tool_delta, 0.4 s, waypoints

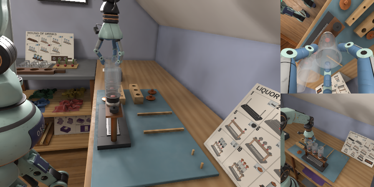R -111 174 695, 0 100 0, 93 0 37, 50, tips 0 -31 146, 29 17 146, -28 17 145. Base. Camera 449, 3 41 91, 100 -7 0

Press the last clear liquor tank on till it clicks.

R500500496500500500485t500531486i462478477m536478478
